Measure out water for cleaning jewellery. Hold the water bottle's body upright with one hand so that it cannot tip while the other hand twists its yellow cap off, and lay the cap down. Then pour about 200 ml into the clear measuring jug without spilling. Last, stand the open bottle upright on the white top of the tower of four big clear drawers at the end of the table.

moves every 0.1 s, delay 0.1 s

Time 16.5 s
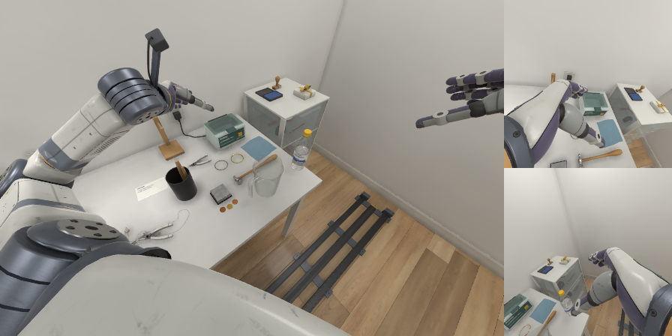C549 R580535319458558570571474565096t515488623i521606624m504606625r487607622l472604602e631574235 L458559368558558557570500429096t515512623i521394624m504394625r487393622l472396602e380574303

hold
B503498503
B511494510
B522487519
B533480528
B542475536
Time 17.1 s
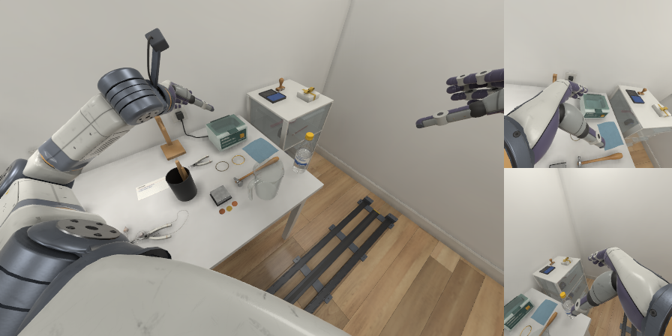C548 R581535319458558570571473565096t515488623i521606624m504606625r487607622l472604602e631574236 L459559368558558557570500428096t515512623i521394624m504394625r487393622l472396602e381574303

B548470542
B551465545
B551462547
B549461547
B545462545
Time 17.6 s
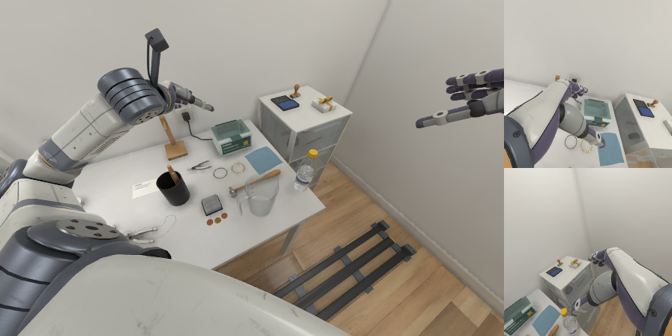C549 R580535319458558569571474565096t515488623i521606624m504606625r487607622l472604602e630573235 L458559368558558557570500428096t515512623i521394624m504394625r487393622l472396602e380574302

B539464540
B531469533
B523476525
B515484517
B507493508
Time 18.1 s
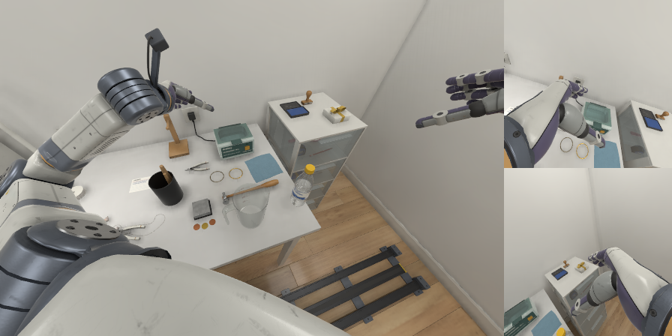C549 R580535319458558569571474565096t515488623i521606624m504606625r487607622l472604602e630573235 L458559368558558557570500429096t515512623i521394624m504394625r487393622l472396602e379574302

hold
hold
hold
hold
hold
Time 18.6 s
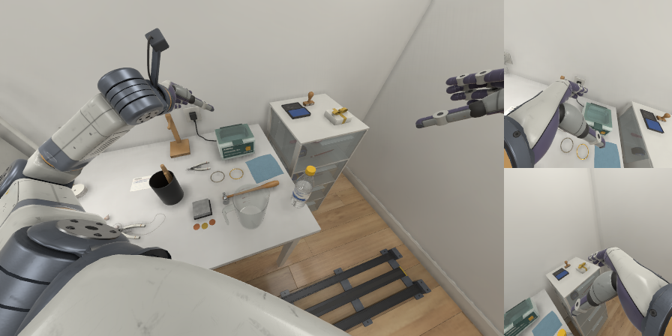C548 R581535319458558570571474565096t515488623i521606624m504606625r487607622l472604602e631574235 L459559368558558557570500429096t515512623i521394624m504394625r487393622l472396602e380574303

hold
hold
hold
hold
hold
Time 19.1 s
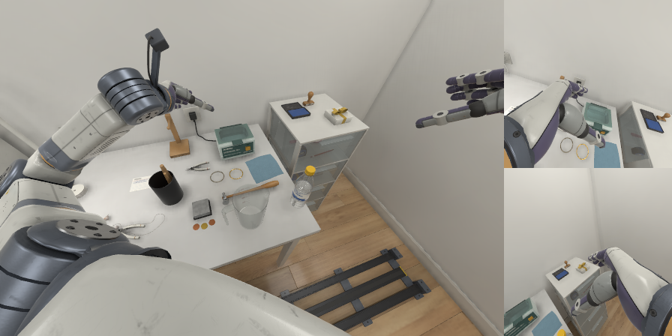C549 R580535319458558570571474565096t515488623i521606624m504606625r487607622l472604602e631574235 L459559368558558557570500429096t515512623i521394624m504394625r487393622l472396602e380574303

hold
Li498500500m500512501r500507501l500501500
Li496500500m500543488r500533498l502518507
Li495500500m501558464r502561474l505549500
Lm502542455r502553453l507562474
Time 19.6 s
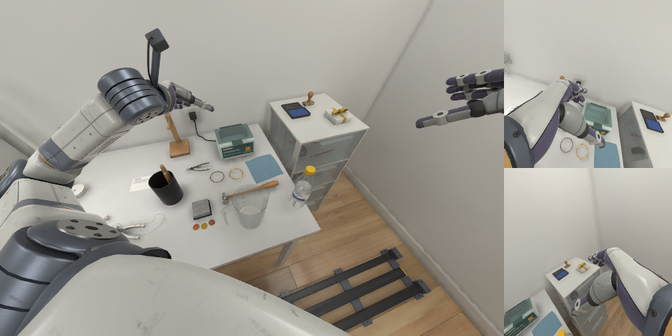C549 R580535319458558570571474565096t515488623i521606624m504606625r487607622l472604602e631574235 L458559368558558557570500429087t515512623i518395624m504426619r487418621l473408607e380574303

Li498500500m502518467r504528453l505541454
Lr502506474l503514463
Lm500502493r500501492l500499483
Lm500500496r500500495l501499493
R501500501499498503500 L502498502502502502500
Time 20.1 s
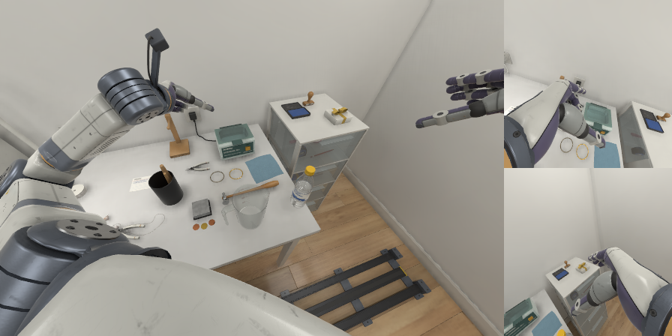C549 R580535319458558570571474565096t515488623i521606624m504606625r487607622l472604602e631574235 L458559368558558557570500429072t515512623i515394624m506457575r490460569l479461562e380574303

R502501502496493508500 L506495504506506506500r500500498l500500498
R504504505493487515500 L511490508511511512500t500497501i500503501m500500499r500500499
R507507508489481523500 L517485512517516519500t500491503i500509503m500500497r500499498l500500498
R509510512486477532500e492520503 L522481515524519526500t500495502i500505502m500500499r500499499l501500500
R509512515483475539500e487525514 L525478515529520531500t499500500i500499500m500500501
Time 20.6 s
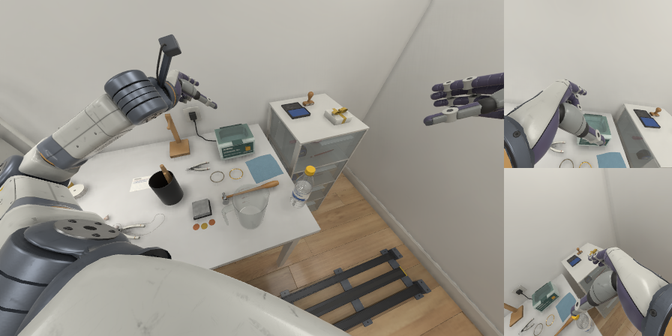C548 R582537322425548546555506583096t515488623i521606624m504606625r487607622l472604602e629579234 L465553373555560559549534420063t515506625i515401626m506456573r490460565l479461559e379571303

R508516517482475542500e483527520 L526477513532518534500t500499500i500501500l500500501
R507519517481477543500e480527522 L526476511533515536500t500483503i500516503m500500499r500500499l500500499
R505522516480479543500e477527523 L527476508535511536500t500496500i500504500m500500501r500501500l499500500
R504524515478480544500 L527475506536508536500m500500501l500500501
R503526514477482544500 L528477503537506535500t500505498i500495498m500500501r500500501l500500501
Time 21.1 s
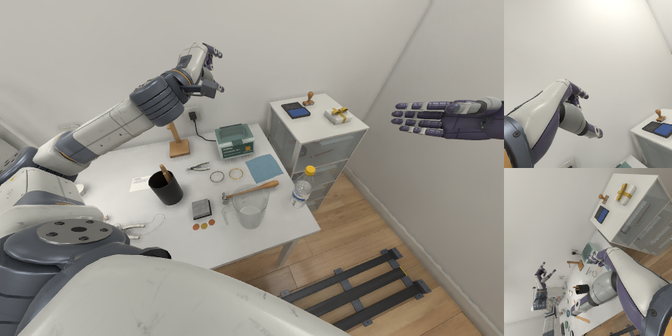C549 R584544328401492505500554584096t515488623i521606624m504606625r487607622l472604602e621590242 L476542378537551578496585447051t515499626i515408627m506457574r490460565l478461559e382570307

R502528513476483544500 L528477500538503535500t500500499i500501499
R501530511475484543500 L528478497539501534500t500496500i500504500
R499531509475485543500 L528477494539499532500t500496500i500504500e513502513
R497533506474486543500 L528479491540497531500t500494497i499504497e512501512
R495533501473486542500 L528480488540495530500t500497498i500504496
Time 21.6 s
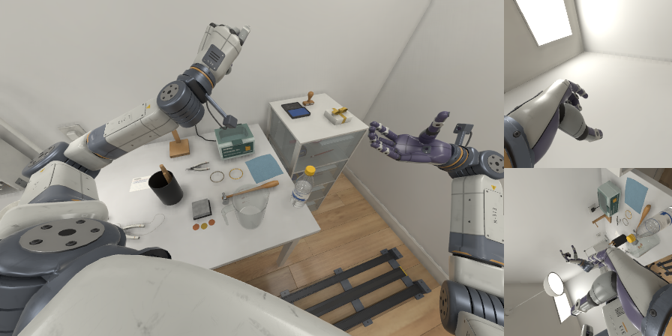C549 R586558334443418503426552543096t515488623i521606624m504606625r487607622l472604602e602610247 L492527377518500598436576512048t515497624i515411625m506456575r490460566l479461560e390573315

R492533496472485542500 L529481485541493529500t500495494i500505493
R489532492472485541500 L529483482542493527500t500496493i500504492
R487531489472485541500 L529485479543492526500t500492487i500504492
R485529486472485541500 L529488476544492524500t500495491i500504492e514503510
R483526484472484541500 L529490473545491522500t501495492i501504492
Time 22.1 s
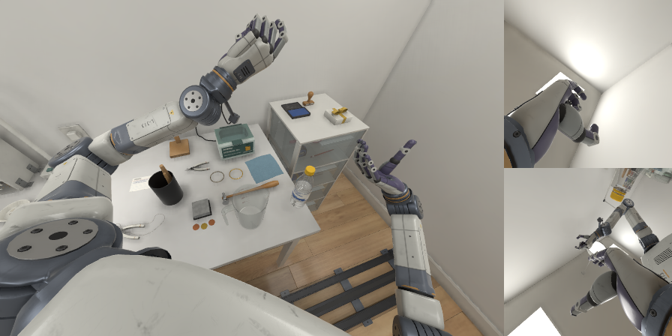C549 R583574331507410543400495505096t515488623i521606624m504606625r487607622l472604602e582628230 L507516366520438576408515536034t515487611i515419613m506456575r490460566l479461560e398575321

R482523482472483541500 L530494471546491521500t500498499i500502500
R486517484477486533500 L524496476538493517500t500488497i501510499m500500497r500500498l500500498
R492509491488492518500 L513499487520496509500t500496499i501505498m500500499r500500499l500500499e515520501
L504500497506499503500t501490497i502511494m500500497r500500498l501500498e512520498
R500501501500500500500 Lt500505499i499496498m500500501r500500501l501500501e509518497
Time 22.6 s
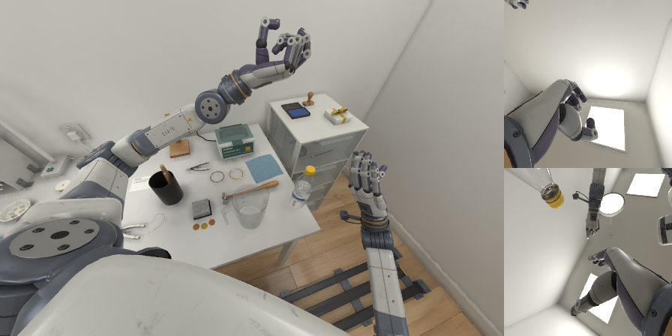C548 R578582327532438572413450495096t515488623i521606624m504606625r487607622l472604602e571634213 L517514356532414540406476524020t516478607i517429607m506456573r490460565l479461559e406583324

R499501500499500501500 L501500499502500501500t500505499i499495500e511518498
R494504493492495512500 L510501488515498505500t500506500m500500502l500500501e531540495
R488509487483488526500 L519503478530495510500i500498501e549552492
R486512483477484536500 L525508473541493513500e552544492
R486511483475482540500 L527511471546494514500e540524497
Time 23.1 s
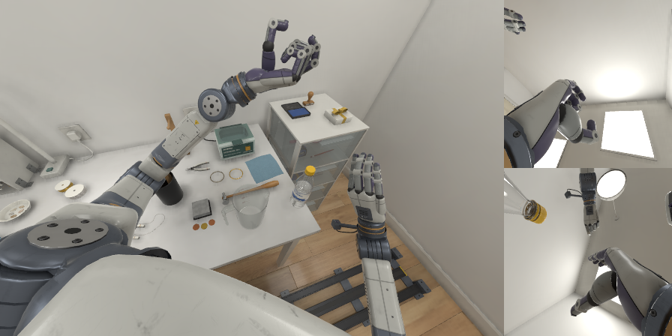C549 R574586323536465587434425498096t515488623i521606624m504606625r487607622l472604602e566634201 L524515347541409509409459506028t516483606i516424608m506456574r490460566l479461559e423601321

R487512486475481542500 L528516471549495513500e530510502
R490515491476481542500 L527521472550496512500e522500506
R494519496477480543500 L527526473551497512500e517495509
R497522500478480543500 L526529475551499512500e513490511
R498524502480480544500 L525533478550500511500e511487512
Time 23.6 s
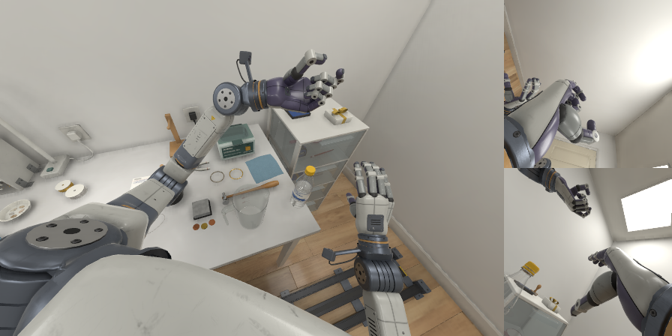C549 R569597320504525597501403525096t515488623i521606624m504606625r487607622l472604602e566631188 L539528330560444443420456460028t516483606i516424608m506456574r490460566l479461559e435602324

R499525503482480544500 L522536481550502510500
R498527505483480546500 L519540484551504510500
R498528506484480546500 L516542488550506510500
R496529507487481546500 L513543493549508511500
R495529507489482546500 L510542497547510511500
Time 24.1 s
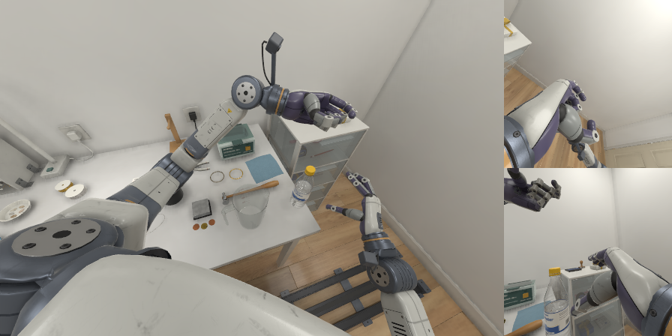C549 R565611321445530578553440560096t515488623i521606624m504606625r487607622l472604602e586625189 L548552322557520420420489441028t516483606i516424608m506456574r490460566l479461559e439594330

R495529507491484545500 L507542501547512512500
R497529507492486541500 L504542505547513513500
R498525506495489533500 L500541511547515514500
R497519504497492525500 L497539515546517516500
R496511502498495516500 L494533517542517516500
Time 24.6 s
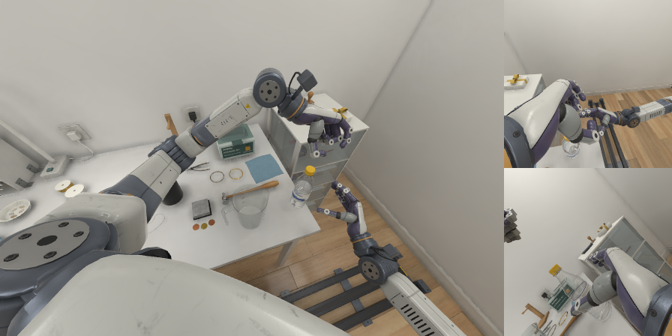C549 R562623324421491561562488578096t515488623i521606624m504606625r487607622l472604602e612610203 L548576327526586457407510464028t516483606i516424608m506456574r490460566l479461559e442581336

R497504500 L493526517537515516500
L493519516529512514500
L494513513521510511500
L496507508513506506500
hold
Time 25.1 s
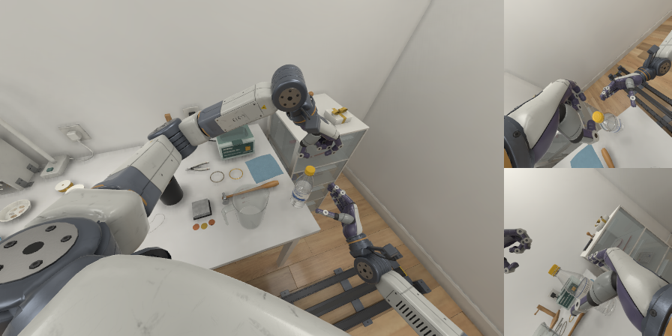C549 R561624324421487560561492579096t515488623i521606624m504606625r487607622l472604602e612610205 L544586336501600499401500488028t516483606i516424608m506456574r490460566l479461559e445573339

L500500501501501501500
hold
L500500500500500500500
L500500500
R500501501
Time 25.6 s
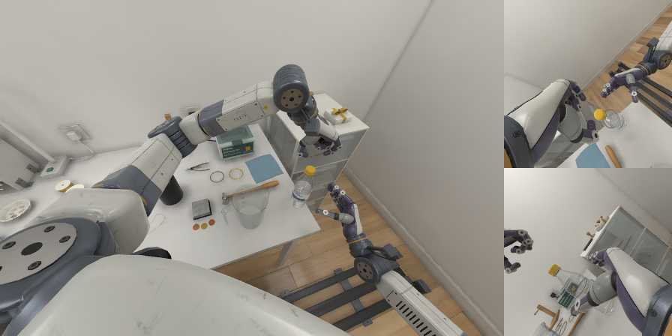C549 R561624324421487560561492579096t515488623i521606624m504606625r487607622l472604602e612610205 L544586337500600500401500488028t516483606i516424608m506456574r490460566l479461559e445572339

R499504506
R497507512
R490509519
R483509524
R475506526
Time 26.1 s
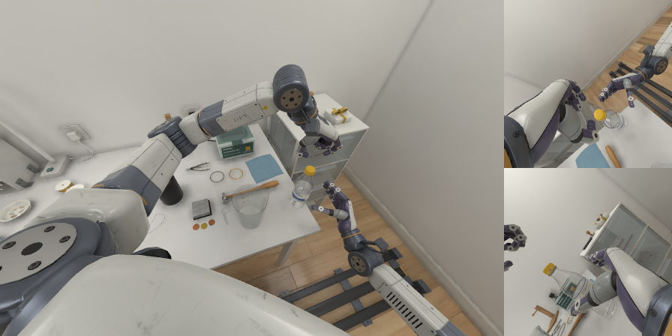C549 R558627330421487559561492579096t515488623i521606624m504606625r487607622l472604602e610612209 L544586337500600500401500488028t516483606i516424608m506456574r490460566l479461559e445572339

R470502525
R471500522
R475500519
R481500514
R485500511
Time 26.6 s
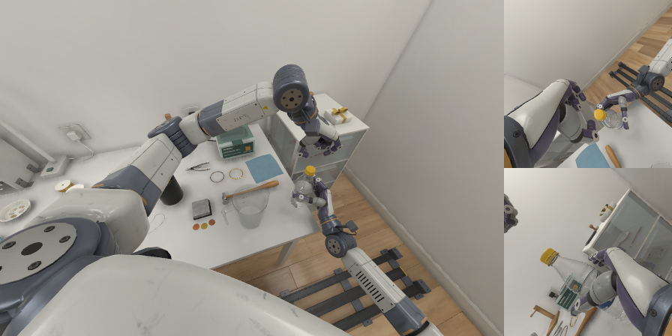C549 R545628341421487559560492579096t515488623i521606624m504606625r487607622l472604602e598621219 L544586336500600500401500488028t516483606i516424608m506456574r490460566l479461559e445572339

R488500509
R490500508
R494500505
hold
hold
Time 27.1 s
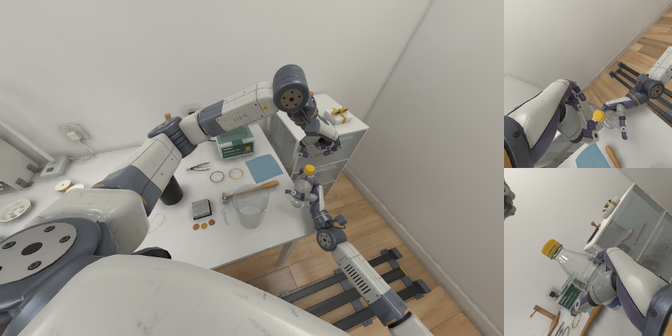C549 R540628345421487559561492579096t515488623i521606624m504606625r487607622l472604602e593625223 L544586336500600500401500488028t516483606i516424608m506456574r490460566l479461559e445572339

Ri500495501m500495500r500495500l500497502
hold
Ri500493501m500495500r500495500l500497502
Ri500494500m500495500r500495500l500496502
Rm500495500r500495500
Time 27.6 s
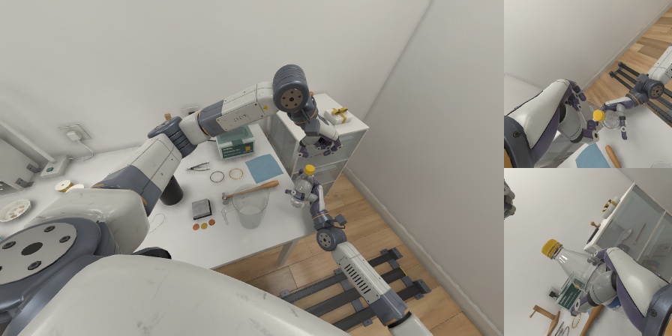C549 R540628345421487560561492579096t515488623i521598626m504601625r488601622l472601604e593625223 L544586337500600500401500488028t516483606i516424608m506456574r490460566l479461559e445572339

Ri500496500m500495500r500495500l500497501
R500500500i500495500m500495500r500495500
Ri500495500m500495500r500495500l500501500
Ri500496500m500495500r500495500l500491504
Ri500495500m500495500r500495500l501485504
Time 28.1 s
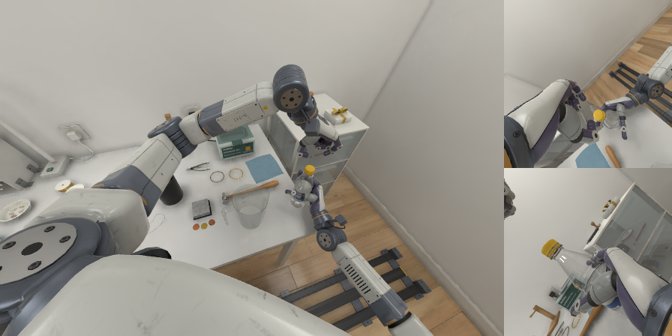C549 R540628345421487560561492579088t515488623i521590625m504592625r488592622l472596607e593625223 L544586337500600500401500488028t516483606i516424608m506456574r490460566l479461559e445572339

Ri500495500m500495500r500495500l500497501
Ri500495500m500495500r500495500l500495500
Ri500495500m500495500r500495500l500495500
Ri500495500m500495500r500495500
Ri500495500m500495500r500495500l500495500
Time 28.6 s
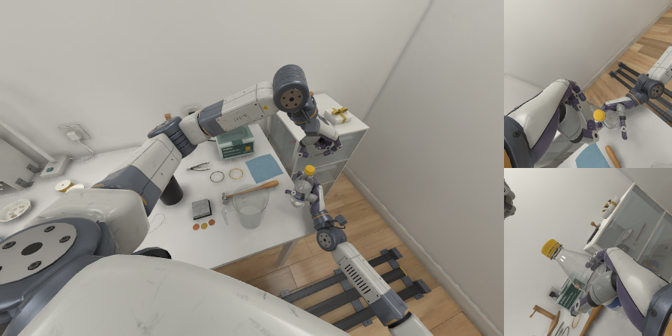C549 R540628345421487560561492579081t515488623i521582625m504584625r488584622l473583609e593625223 L544586337500600500401500488028t516483606i516424608m506456574r490460566l479461559e445572339

Ri500495500m500495500r500495500l500495500
Ri500495500m500495500r500495500l500495500
Ri500495500m500495500r500495500l500495500
Ri500495500m500495500r500495500l500495500
Ri500495500m500495500r500495500l500495500
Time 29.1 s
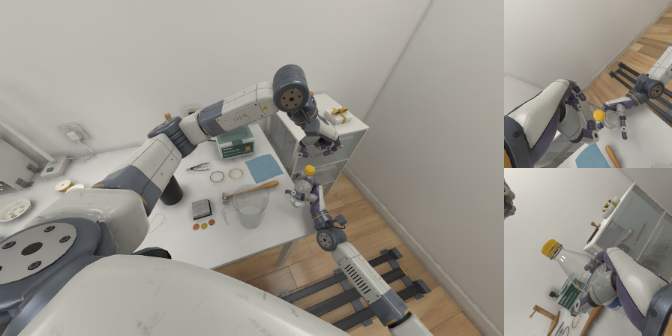C549 R540628345421487560561492579073t515488623i521574625m504576625r488576622l473575609e593625223 L544586337500600500401500488028t516483606i516424608m506456574r490460566l479461559e445572339

Ri500495500m500495500r500495500l500495500
Ri500495500m500495500r500495500l500495500
Ri500495500m500495500r500495500l500495500
Ri500497500m500495500r500495500l500495500
Ri500501500m500495500r500495500l499500500
